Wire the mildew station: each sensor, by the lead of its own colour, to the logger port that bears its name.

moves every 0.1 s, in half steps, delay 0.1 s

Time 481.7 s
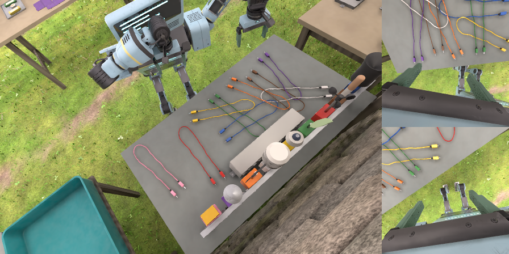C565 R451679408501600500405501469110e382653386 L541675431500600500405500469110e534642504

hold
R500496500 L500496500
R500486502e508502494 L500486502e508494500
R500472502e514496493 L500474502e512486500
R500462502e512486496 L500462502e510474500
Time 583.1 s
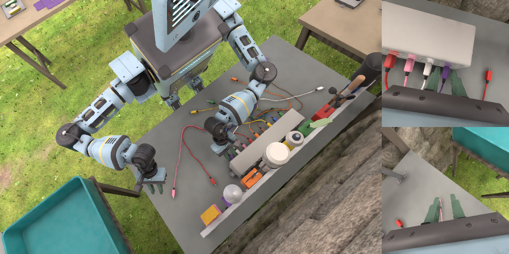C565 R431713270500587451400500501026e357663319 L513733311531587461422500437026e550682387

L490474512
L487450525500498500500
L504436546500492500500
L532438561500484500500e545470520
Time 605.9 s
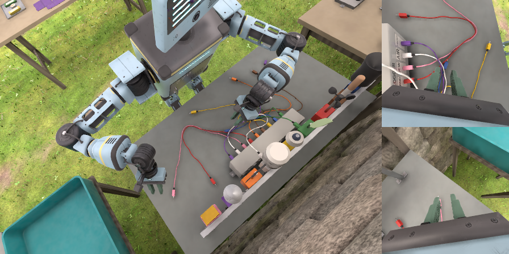C565 R431713270500587451400500501026e357663319 L516722350453588489476500597026e583685420

L496564500e490530502
L502532502e498514506
L502510500
hold
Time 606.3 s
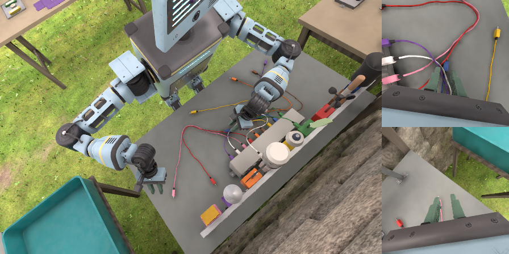C565 R431713270500587451400500501026e357663319 L515733350452587492482500598026e582689420

hold
L500498500
hold
hold
hold
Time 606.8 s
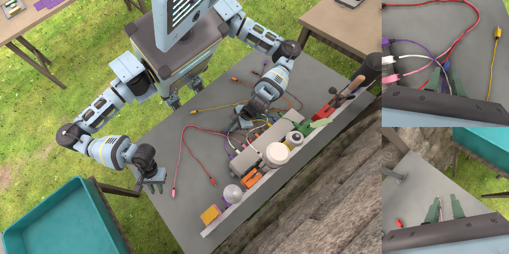C565 R431713270500587451400500501026e357663319 L515733350452587491482500598026e582689420

L485504523500502502494
L468512545
L462526540498500502500
L469532517498500502500
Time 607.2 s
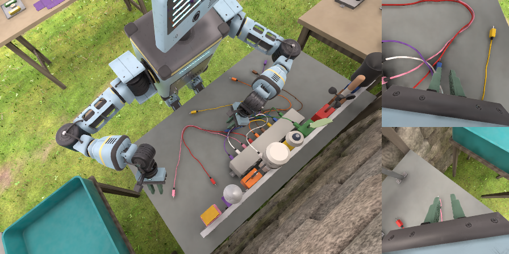C565 R431713270500587451400500501026e357663319 L510736356451587491483500598020e583692423

L484524491
L499508472
L505500464
L507500466
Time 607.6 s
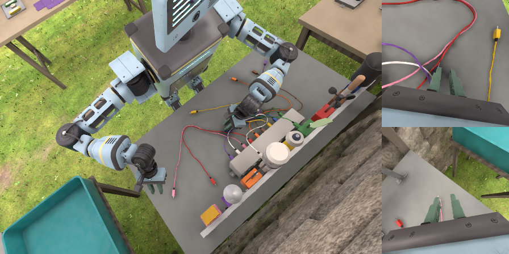C565 R431713270500587451400500501026e357663319 L508739353451587491483500599020e581694421

L503504480
L502510494
L500516500
L500520500
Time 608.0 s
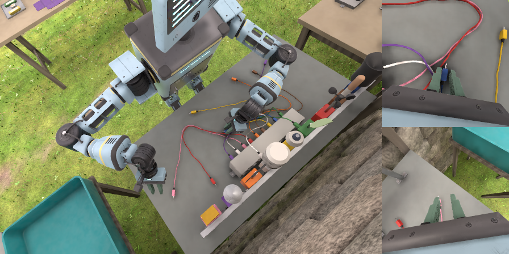C565 R431713270500587451400500501026e357663319 L509741349451587491483500598020e579694419

L500514500
hold
L500500500
L500500500500500500480
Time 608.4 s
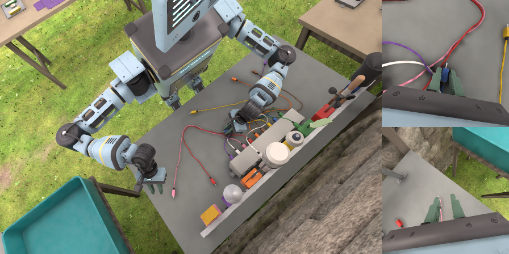C565 R431713270500587451400500501026e357663319 L509742349451586491483500598020e579695419

hold
hold
hold
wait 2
L495490522
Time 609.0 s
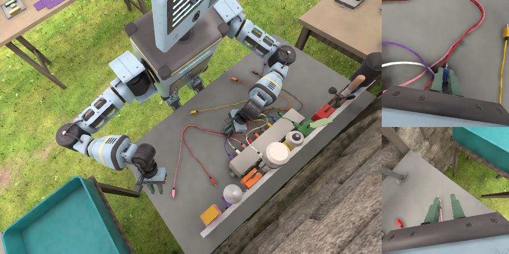C565 R431713270500587451400500501026e357663319 L509742349451586491483500599013e579695419

L492474542500498500500
L492450546500490500500e527474527
L492432540500482500500
L493426532502478500500
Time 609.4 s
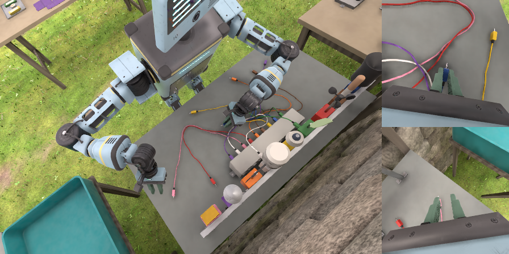C565 R431713270500587451400500501026e357663319 L508735357451587488478501597013e582693423

L497430524502478502500
L513434519500484502500
L535438515500488500500
L567442519500478500500
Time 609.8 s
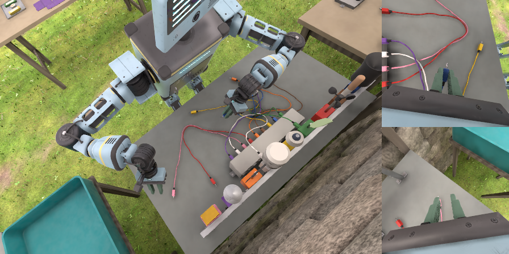C565 R431713270500587451400500501026e357663319 L509720362453586482464500593013e587686427

L593450526500464500500e536462588
L613464531500452500500e534464609
L621478531502444500500e523472617
L623484531500440500500e513474619
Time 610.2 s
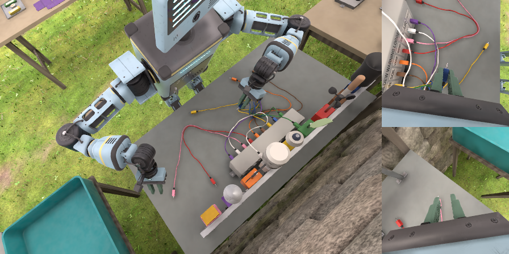C565 R431713270500587451400500501026e357663319 L533710369462586467434500575013e595677451

L623486531500440500500
L625484533500440500500
L627482533502440498500
L627484535502440498500
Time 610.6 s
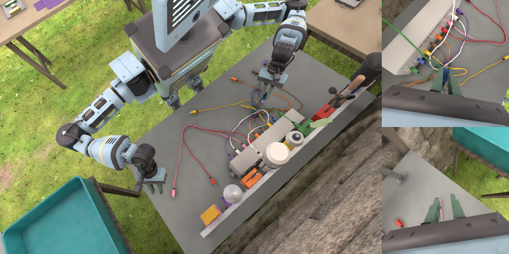C565 R431713270500587451400500501026e357663319 L560706375480586454408500539013e594672473

L625486535500440500500
L625484537500442500500
L626484539500442498500
L626484539500440498500
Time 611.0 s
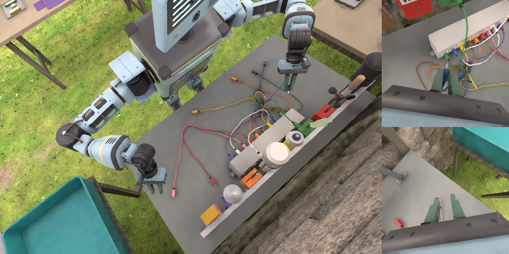C565 R431713270500587451400500501026e357663319 L584703382499587450400499501013e592669484

L624484539502440498500
L624484539502440500500e495486514
L625484535500442498500
L617492517500450498500
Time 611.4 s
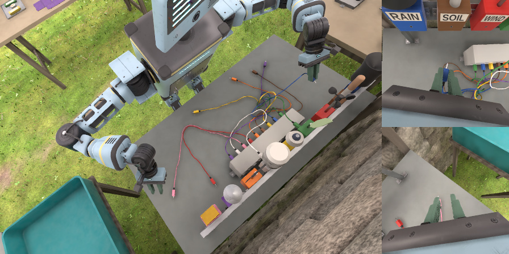C565 R431713270500587451400500501026e357663319 L611700390521587455410499457013e590666490

L604504496500462498500
L575508475500480498500
L543508466
L519504475
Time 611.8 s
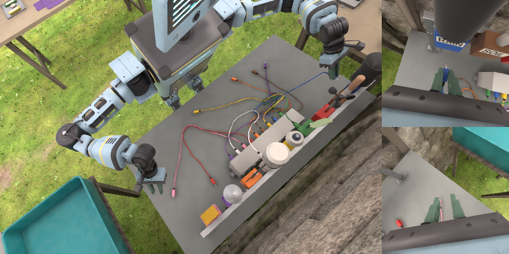C565 R431713270500587451400500501026e357663319 L631700388531587461422500438013e592667484

L504500490500500500500
hold
hold
hold
L512498493
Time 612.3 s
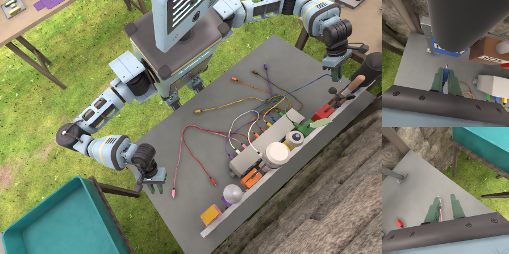C565 R431713270500587451400500501026e357663319 L632701386531587461422500437013e593668480

L525496487
L523496485
L513500487
L506502488
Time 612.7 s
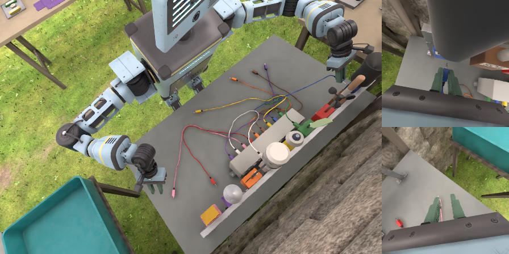C565 R431713270500587451400500501026e357663319 L636700384531587461422500438013e594669477

L508502490
L510502490
L510500488
L506500490
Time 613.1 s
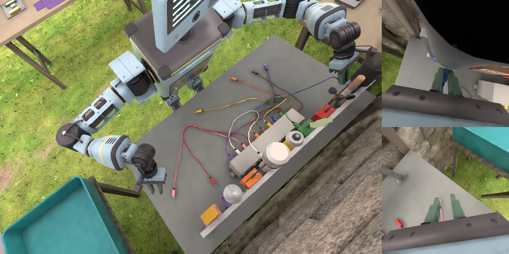C565 R431713270500587451400500501026e357663319 L638700382531587461422500437013e595669474

hold
hold
hold
L511504484
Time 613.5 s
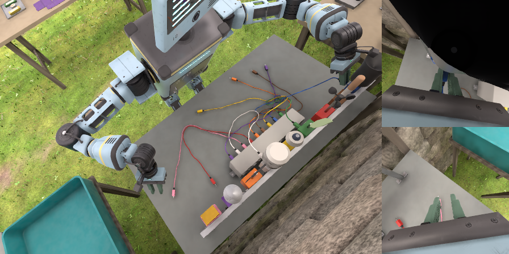C565 R431713270500587451400500501026e357663319 L638700381531587461422500437013e595669473

L519506475
L519506477
hold
L515506483502500500500
